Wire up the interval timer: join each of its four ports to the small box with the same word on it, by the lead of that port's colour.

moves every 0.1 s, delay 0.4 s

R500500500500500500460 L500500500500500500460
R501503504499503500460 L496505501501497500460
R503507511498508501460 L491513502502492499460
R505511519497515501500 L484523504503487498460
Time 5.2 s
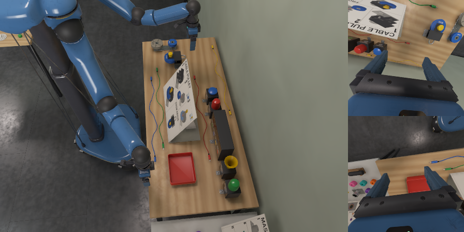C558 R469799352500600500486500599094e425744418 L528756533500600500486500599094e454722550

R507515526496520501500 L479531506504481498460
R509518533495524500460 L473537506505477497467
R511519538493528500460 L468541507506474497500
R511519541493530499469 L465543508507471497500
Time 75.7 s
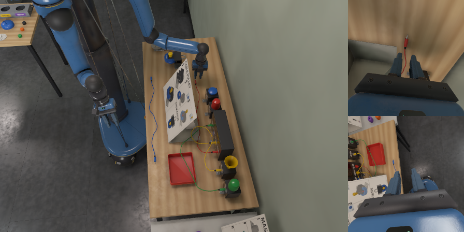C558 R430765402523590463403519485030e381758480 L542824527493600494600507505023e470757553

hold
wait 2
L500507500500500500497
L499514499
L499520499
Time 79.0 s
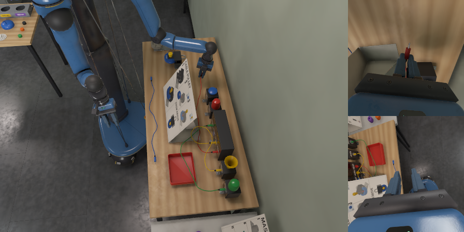C558 R430765403523590463403519485030e381758480 L550810519481598495590515459010e484753548

L502510449495529495500
L498517448495526494500
L495522448495524493500
L491527450495523493500
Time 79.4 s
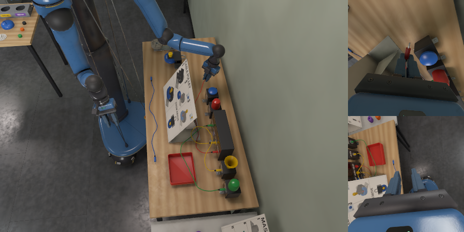C558 R430765403523590463403519485030e381758480 L554806502482598497565510425010e492748539

L488530453495521493500
L487530461496517493500
L488529470497514495500
L490526481497509497500
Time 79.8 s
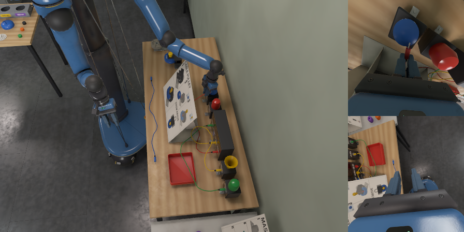C558 R430765402523590463403519485030e381758480 L551818477490599496528499404010e494744528

L494521491498504498500
L498512498
hold
L500499501500500500500
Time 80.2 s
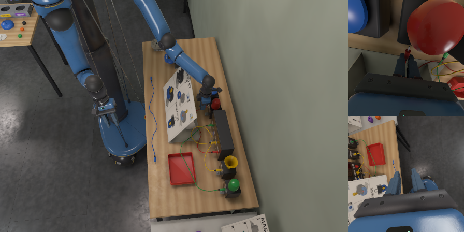C558 R430765402523590463403519485030e381758480 L546828466495600494510494401011e494740520

hold
hold
L502499500
L505499500
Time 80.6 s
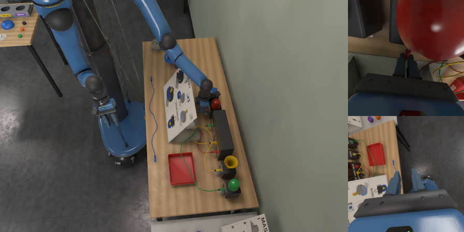C558 R430765403523590463403519485030e381758480 L545831465496600493509494401011e495739519

L506499500
L506499501
L505500501
L505499501
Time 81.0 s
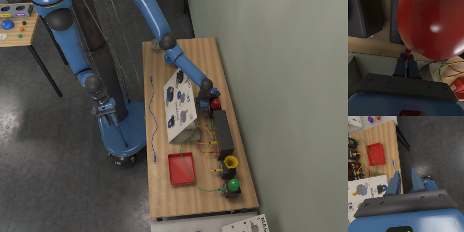C558 R430765402523590463403519485030e381758480 L546831465496600493509494401011e496739519

hold
L504499500
hold
hold
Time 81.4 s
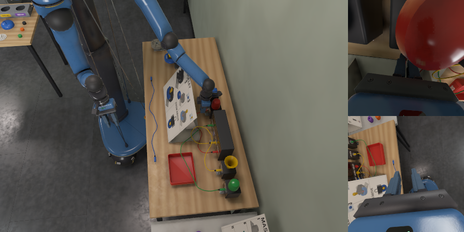C558 R430765402523590463403519485030e381758480 L548831466495600493509494401011e498737518

L507499500
L509499500
L512499500499500498500
L514498500
L515497500500499497500
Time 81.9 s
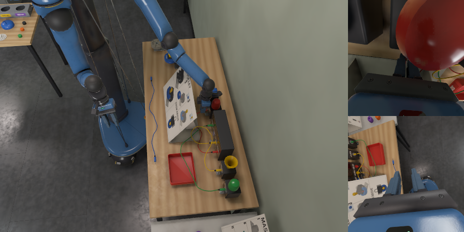C558 R430765402523590463403519485030e381758480 L548831466495600493509494401011e498736517

L516496500
L517495500
L516495500499500496500
L514495500
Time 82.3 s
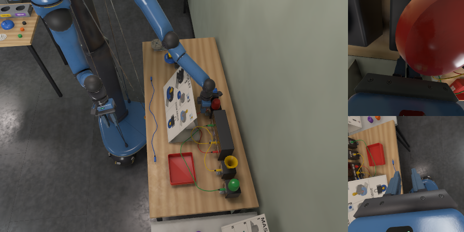C558 R429766402523590463403519485030e381758480 L548832466495600493509494401011e500734516

hold
hold
hold
L513495500
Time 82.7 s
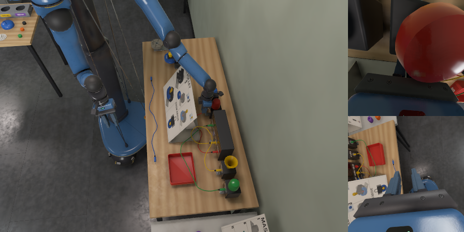C558 R430765402523590463403519485030e381758480 L550832466496600494508494401011e501734516

L515495500
hold
hold
hold
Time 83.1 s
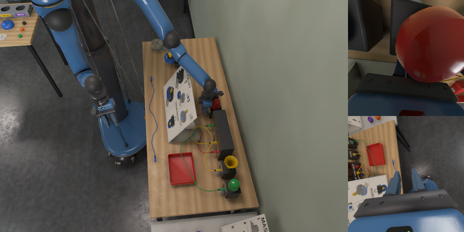C558 R430766402523590463403519485030e381758480 L551832466497600494508494401011e501734516

L514495500
L516495500
hold
hold
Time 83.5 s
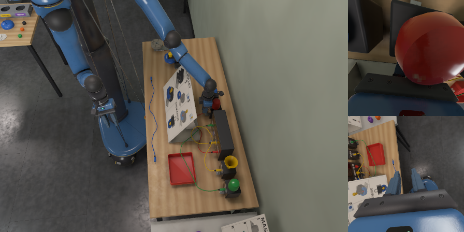C558 R430766402523590463403519485030e381758480 L551832466497600494509494401011e502733516

hold
L508495499499499499500
L503495499499499500500
L500496499
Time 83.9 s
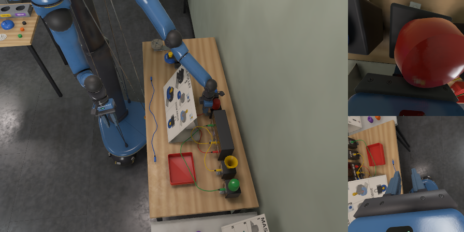C558 R429766402523590463403519485030e381758480 L552832466497600494509494401011e503731515

L497498499
L497499499500500500500
L497499500
hold
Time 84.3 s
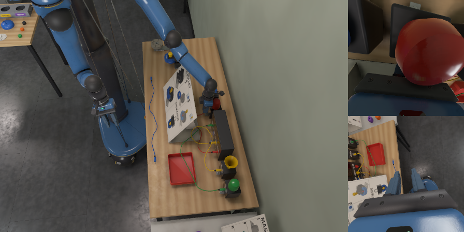C558 R430765403523590463403519485030e381758480 L552831466496600493509493401011e501734516

hold
hold
L497500500
L494500499
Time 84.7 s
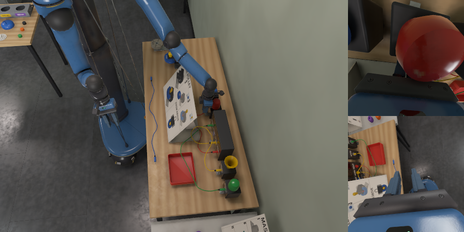C558 R430766402523590463403519485030e381758480 L551831466496600493509493401011e500735517

L492500499
L491500499
L491500499
L493499499
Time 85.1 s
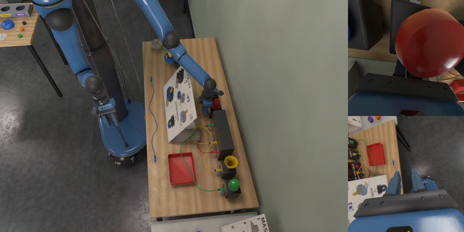C558 R430766402523590463403519485030e381758480 L550831466496600493509494401011e498736518

L495500500
hold
hold
hold
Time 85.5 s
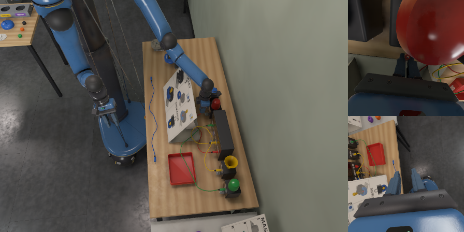C558 R430766402523590463403519485030e381758480 L546831465497600493509493401011e495739519

hold
L502499500
L504499501499500501500
L506500501
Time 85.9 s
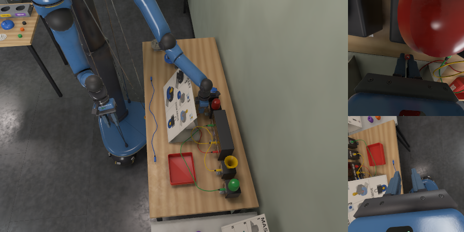C558 R430766402523590463403519485030e381758480 L545831465496600493509493401011e494740520

L506500501500500500500
L506500501
L505499500
L503499500
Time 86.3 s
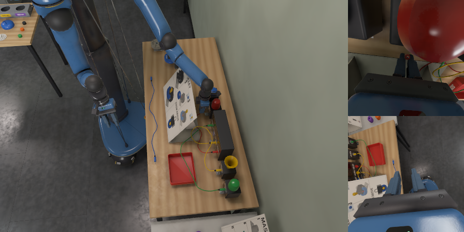C558 R430765402523590463403519485030e381758480 L547831465495600492509493401011e496738519

hold
hold
hold
L502500501
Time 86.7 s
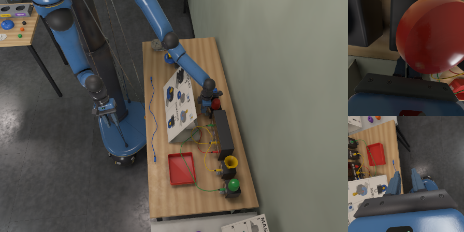C558 R430766402523590463403519485030e381758480 L549831466496600493509493401011e498737518

L505500501500500499500
L507499500
L507499500
L507499501500500499500
L506500501
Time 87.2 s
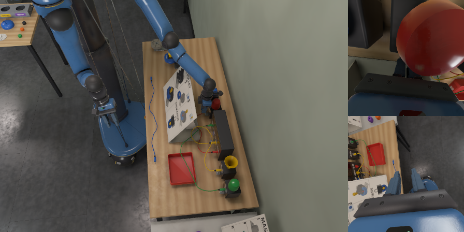C558 R430765402523590463403519485030e381758480 L550831466496600493509493401011e499736518

L507499501
L508499501500500499500
hold
hold
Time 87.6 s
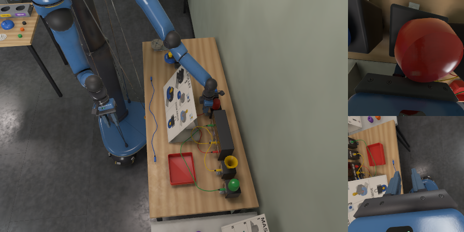C558 R430765402523590463403519485030e381758480 L552831466497600493509493401011e501734516

hold
L509499501
L511499501
hold
